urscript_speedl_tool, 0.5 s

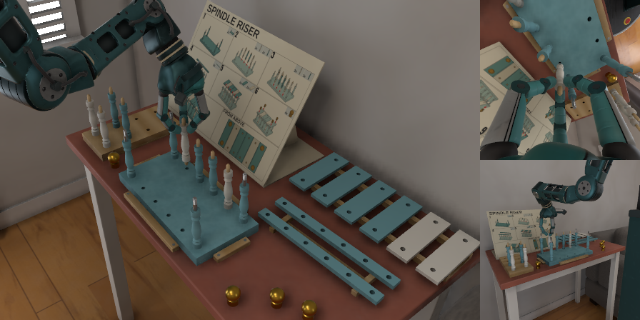R -111 623 907, 0 100 0, -91 0 42, 13, tips 0 -16 152, 13 8 152, -12 7 152. Base. Camera 763, 1 62 78, 100 -1 0

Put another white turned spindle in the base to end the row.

speedl(in_tool([-0.001, -0.001, 0.007, 0.01, 0.02, 0.00]), a=5)
rq_move(254)
set_thumb([0.000, 0.000, 0.000])
set_index([0.000, 0.000, 0.000])
set_middle([0.000, 0.000, 0.000])
set_base([0.000, 0.000, 0.000])
